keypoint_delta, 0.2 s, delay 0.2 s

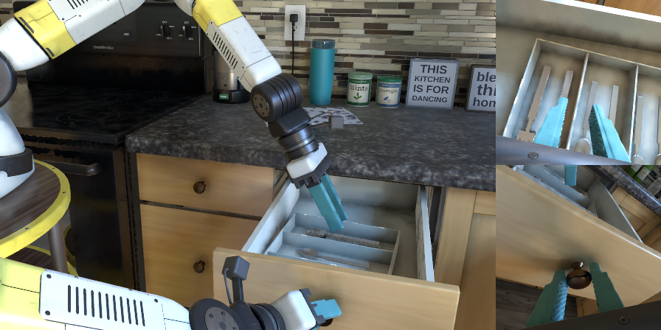R 110 442 598, 60 37 71, 68 -71 -20, 31. L 175 406 845, 46 87 -19, -37 0 -93, 30. Camera 484, 0 33 94, 100 -1 0

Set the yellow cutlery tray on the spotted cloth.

R499500495524478491481522504 L498541501501500500501500500
